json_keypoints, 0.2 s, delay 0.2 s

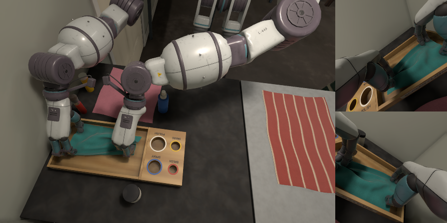R 816 -451 29, 0 0 -100, 100 6 0, 57, tips 22 29 153, 30 107 155, 6 106 154. L 792 -265 29, 1 0 -100, -100 -1 -1, 7, tips 21 -44 153, 29 -71 155, 6 -71 154. Base. Camera 970 -109 625, -49 -7 -87, -21 98 4
{"right": {"points": [816.0, -451.4, 149.3, 777.6, -453.9, 29.3, 854.7, -448.9, 29.4], "thumb": [21.9, 28.9, 153.2], "index": [29.9, 106.6, 155.0], "middle": [6.2, 106.4, 153.9]}, "left": {"points": [791.3, -265.4, 149.3, 778.7, -265.1, 29.2, 805.5, -264.7, 29.4], "thumb": [21.4, -43.7, 152.8], "index": [29.5, -70.5, 154.5], "middle": [6.0, -71.4, 153.8]}, "base": [0.0, 0.0, 0.000]}

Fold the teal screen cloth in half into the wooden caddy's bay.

{"right": {"points": [816.8, -451.9, 145.5, 777.1, -454.1, 25.7, 855.4, -449.1, 25.3], "thumb": [22.2, 28.6, 153.8], "index": [29.9, 106.4, 154.9], "middle": [6.1, 106.6, 154.7]}, "left": {"points": [778.7, -265.8, 144.4, 765.4, -265.1, 24.4, 791.9, -264.7, 24.4], "thumb": [21.4, -43.6, 152.8], "index": [29.5, -70.4, 154.6], "middle": [6.0, -71.4, 154.0]}}
